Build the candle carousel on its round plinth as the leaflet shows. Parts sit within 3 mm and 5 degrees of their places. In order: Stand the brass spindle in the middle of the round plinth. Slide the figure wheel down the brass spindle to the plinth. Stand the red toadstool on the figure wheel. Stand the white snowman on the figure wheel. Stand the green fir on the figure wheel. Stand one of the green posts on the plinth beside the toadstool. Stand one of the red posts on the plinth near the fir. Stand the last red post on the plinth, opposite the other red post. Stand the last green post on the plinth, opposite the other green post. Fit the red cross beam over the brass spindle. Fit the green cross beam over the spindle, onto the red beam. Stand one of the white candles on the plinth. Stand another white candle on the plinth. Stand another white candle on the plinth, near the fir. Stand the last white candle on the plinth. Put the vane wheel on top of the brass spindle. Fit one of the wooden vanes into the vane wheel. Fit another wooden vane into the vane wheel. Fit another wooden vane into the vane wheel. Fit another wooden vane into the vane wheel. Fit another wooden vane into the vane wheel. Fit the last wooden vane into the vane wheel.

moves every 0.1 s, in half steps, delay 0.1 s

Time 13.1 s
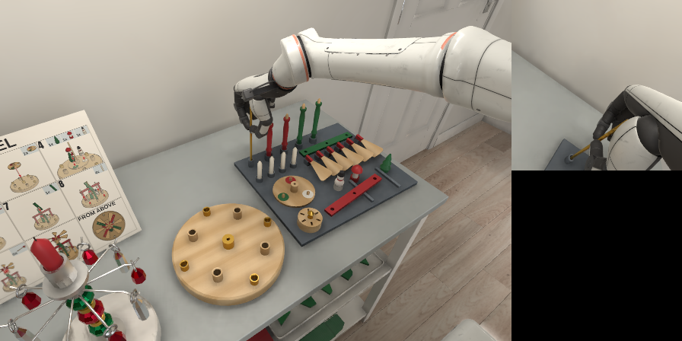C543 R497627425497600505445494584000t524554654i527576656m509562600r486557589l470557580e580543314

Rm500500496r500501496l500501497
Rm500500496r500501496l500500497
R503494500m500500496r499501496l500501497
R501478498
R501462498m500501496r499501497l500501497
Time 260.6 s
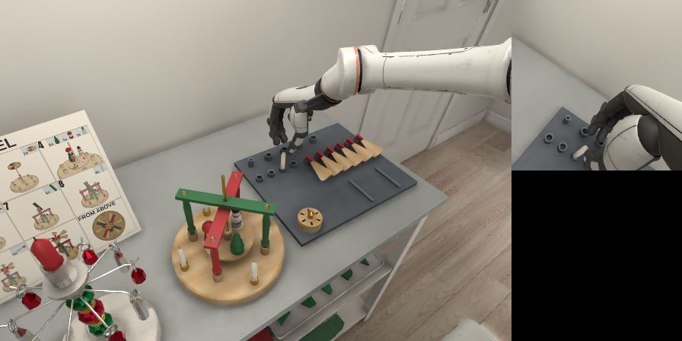C543 R520632419493600501446495584023t521544676i534589678m509589678r486557594l470555585e591537306

R500538500
R500534500
R500528497
R503520497500500500500
R501508498
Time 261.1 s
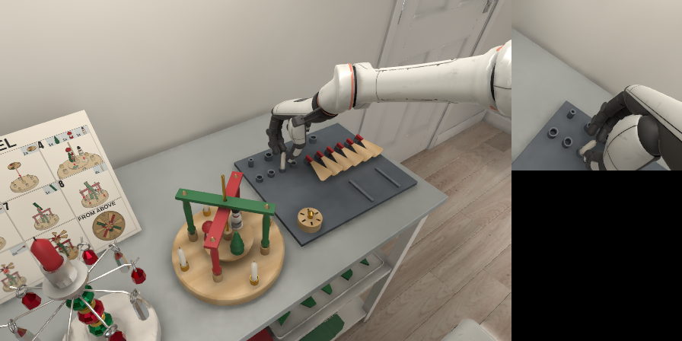C543 R520641419493600501446496584023t521544676i534589678m509589678r486557594l470555585e590538309

R501502498
hold
hold
Rt501504500i500495500m500495500
hold
Ri500495500m500495500
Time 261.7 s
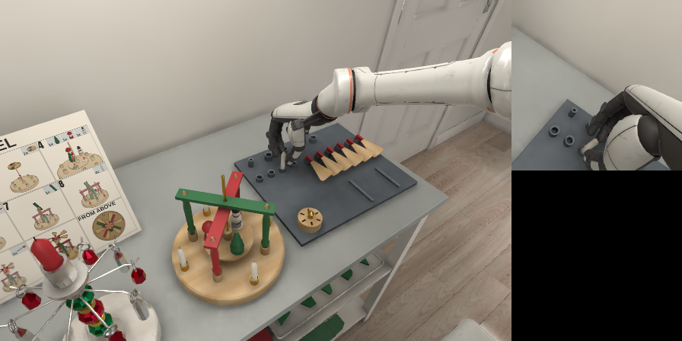C543 R520642419493600501446496584017t521547676i534586678m509585678r486557594l470555585e590538309

Rt500503500i500495500m500495500
Rt500503500i500495500m500495500
Ri500495500m500495500
Rt500503500i500495500m500495500
Rt500503500i500495500m500495500
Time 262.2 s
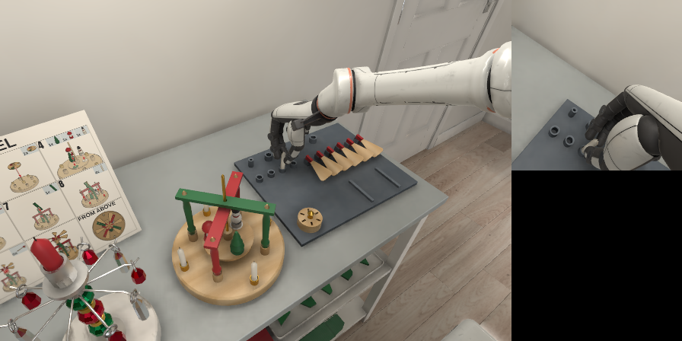C543 R520642419493600501446496584007t522551676i534579678m509579678r486557594l470555585e590538309

Rt500503501i500495500m500495500
Rt499500500i499499500m500499500
Rt500504499i499499499m500499499r500500498l500500498
Rt500506497r500500496l501500496
Rt501508498i500496499m499496499r500500496
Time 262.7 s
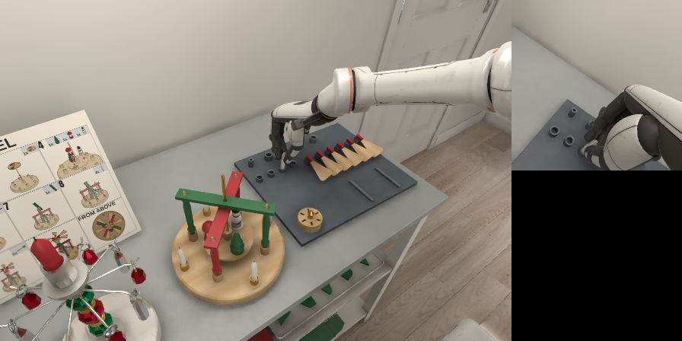C543 R520642419493600501446496584002t522552676i533576678m509576678r486557592l470555583e590538309

Rm499496499r500500496l501501496
Rt500506499i499495499r500500496l501501496
Rt500504499r500500496
Rr500501496l500501497
R501490498
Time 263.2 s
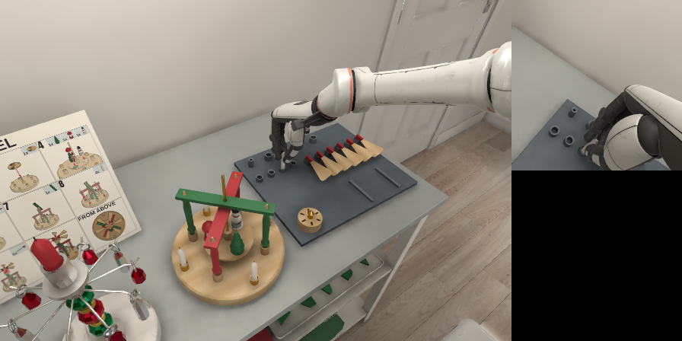C543 R520642419493600501446496584000t521553676i534575679m508574678r486557586l470557577e590538309

R501476498m500499499r499502498
R501460496
R499446492
R494436476500496500500
R487430453500492500500
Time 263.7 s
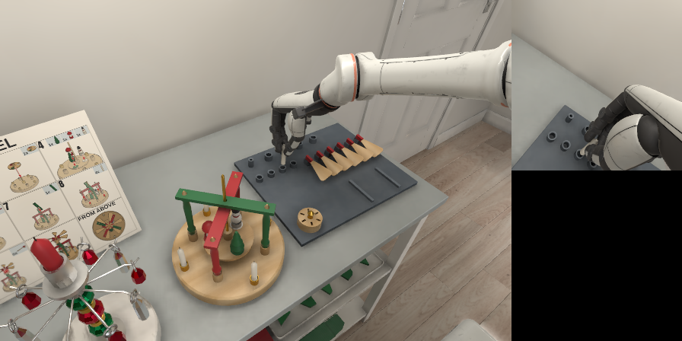C543 R519633417493600501445495584000t521553676i534575679m508574678r486558584l470557576e591537306

R482440431500490500500
R478454420500488500500
R475470414498488499500t501506498m500498499r500501499l500501499
R475482409497486500500t501507498i499495498m500497499r500502498l500501498
R473492405497486500500r500501497
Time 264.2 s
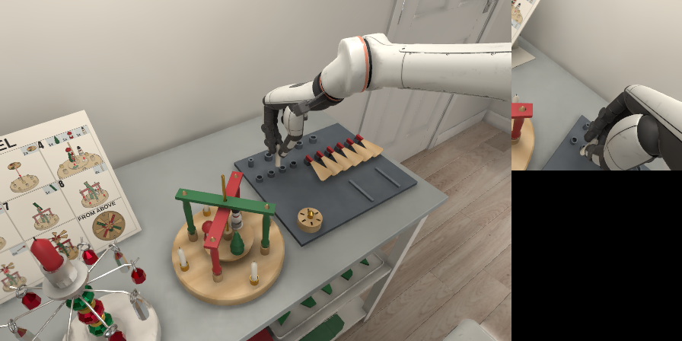C543 R512619395493600501436495577000t521554676i534575678m508574678r486559583l469558575e599533289

R474500406497486500500r500501497
R475512409497486500500l500501499
R477526416499488502500
R481536432497490500500
R489538460497494500500
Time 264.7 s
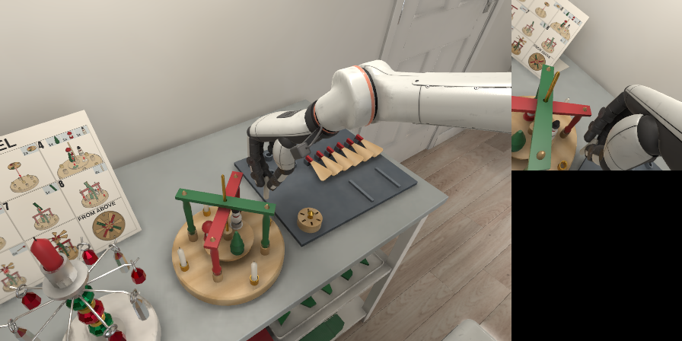C543 R506623373493600500428495570000t521554676i534575678m508574678r486560581l469559573e605532280

R496528483
R501514493499498502500t501505499m500498499
Rt501504499i499496499m500499499r500500501l501499501
Rr500500502l501499502
hold
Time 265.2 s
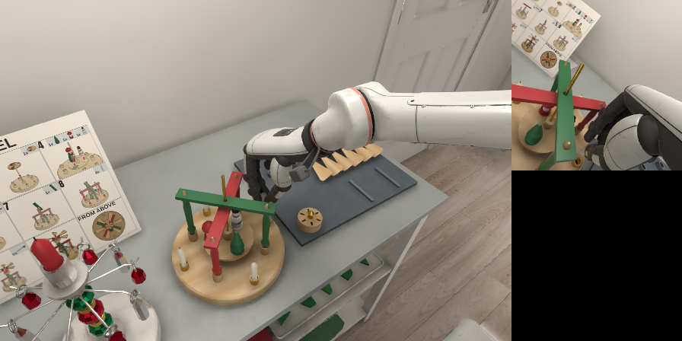C543 R505628369493600500427495568000t521553676i534575679m509574678r486560582l469558574e605532280

Rr500499502
R502498501
hold
R502498501
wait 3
R503500500
R506504499497500500500
R508506499496500502500
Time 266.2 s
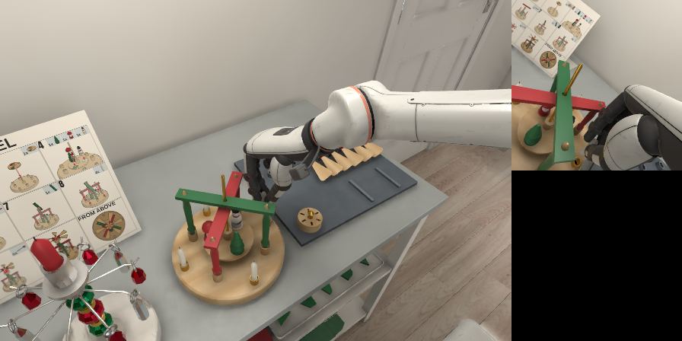C543 R505628369493600499427495568000t521553676i534575679m509574678r486559584l469558575e605532280

R511506499496500502500
R511506499497500503500
R508506499497500503500
R507508501496500502500
R506508499
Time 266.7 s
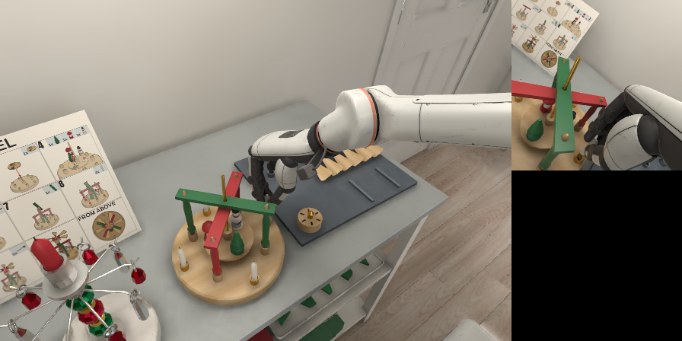C543 R507630369490599496427496568000t521553676i534575679m509574678r486559584l469558575e605532280

R506508499
R506508499499500502500
R504510498
R503510500
R501508498
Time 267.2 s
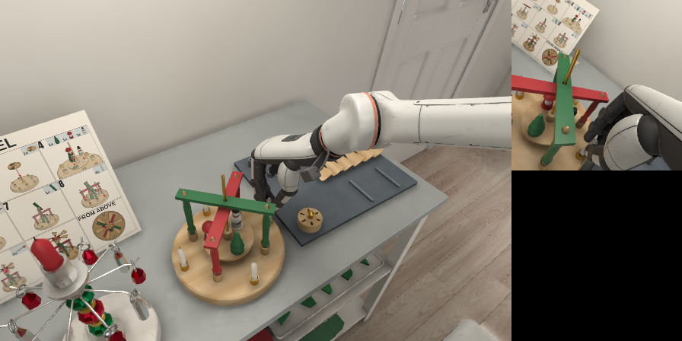C543 R508633369490599494427496568000t521553676i534575679m509574678r486559584l469558575e604532281

R501506498
R500506500
R502506501
R503504500
hold
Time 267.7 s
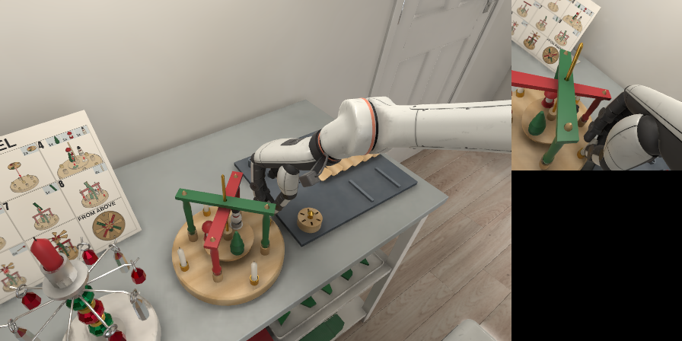C543 R508635369490599494427496568000t521553676i534575679m509574678r486559584l469558575e604532281

hold
hold
R501504498
R501510498
R501512498
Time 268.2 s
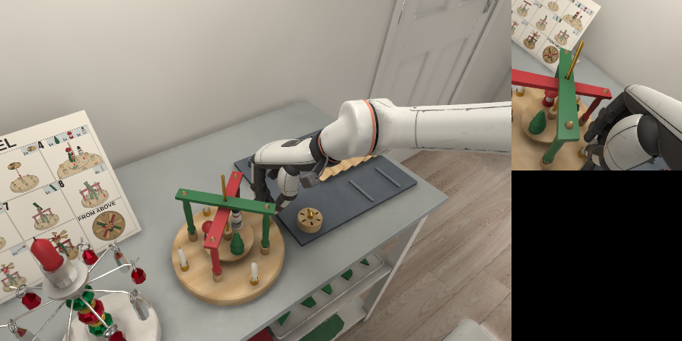C543 R508636369490599494427496568000t521553676i534575679m508574677r486559584l469558575e604532282

R500512500t500506498m500497499
Rr499501499
Rr499501498l500500499
Rt501506498r499501497l500501498
hold
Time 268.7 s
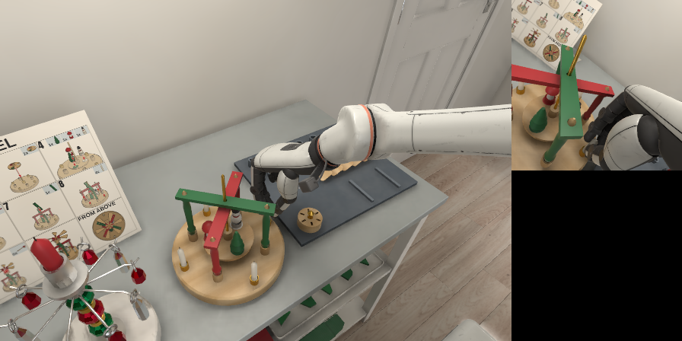C543 R508638369490599494427496568000t521553676i534575679m509574678r485560582l469558574e603532282

Rt501505499i499497499
Rt500502500i500499500m500499500r500500501l500499501
Rt500499500i500501500m500501500
Rt500499500i500501500m500502500
Rt500498500i500502500m500502500
Rt500497500i500503500m500503500
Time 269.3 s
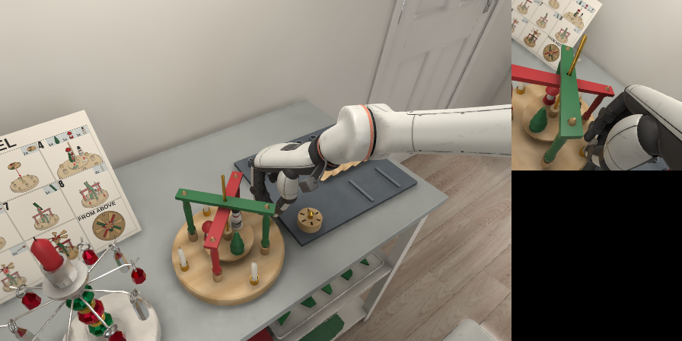C543 R508638369490599494427496568002t521552676i534576679m509575677r485560582l468558575e603532282

Rt500494500i501510501m500508500r500499502l501500502
Ri501514501m500511500r500500504l501498505
Rt500498500i499506499m500508500r500500505l501499505
Rt500501500r500500505l500501504
Rm500500501l501501504
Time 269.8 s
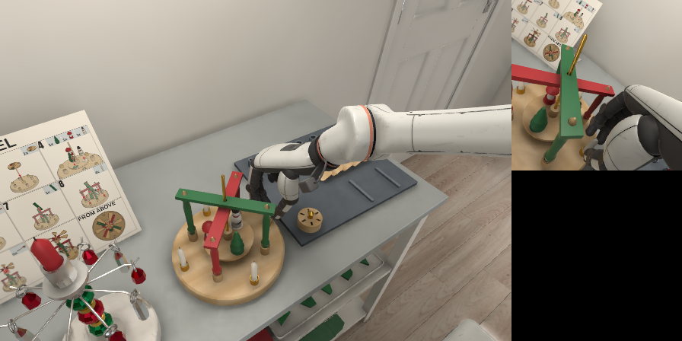C543 R508638369490599494427496568019t521547676i534587679m509586677r486560587l469557579e603532282

Ri500499500r500500503l501500502
Ri500499500r500500503l501499502
hold
Rr500499502l500499501
R503496500t500497500i500503500m500503499l501499501
R503480500t500491500i500508500m500508499r500499501l501499501
